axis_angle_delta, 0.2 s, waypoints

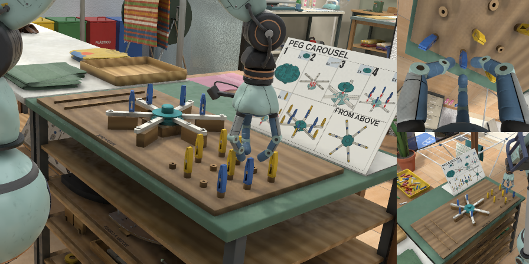R 420 -251 937, 1 0 -100, 100 0 1, 31, tips 0 -23 146, 20 12 146, -21 12 146. Base. Camera -295 -907 1302, 62 71 -32, 77 -63 8

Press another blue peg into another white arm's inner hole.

position: 0.1 -0.1 -2.4; gripper: 2.3; thumb: 0.0 0.3 0.0; index: -0.3 -0.2 -0.1; middle: 0.4 -0.2 -0.1
